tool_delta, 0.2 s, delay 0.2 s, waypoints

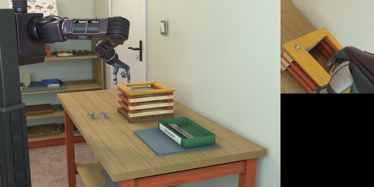R -89 360 1821, 4 100 0, 89 -3 46, 37, tips 13 5 105, 13 72 105, 5 36 62, -8 34 56, -18 33 50. Base. Camera 544, 0 23 97, 100 1 0

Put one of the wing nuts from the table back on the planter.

R511469500500501469477t500516500i500482500m500500500r500500500l500500500 B500500500
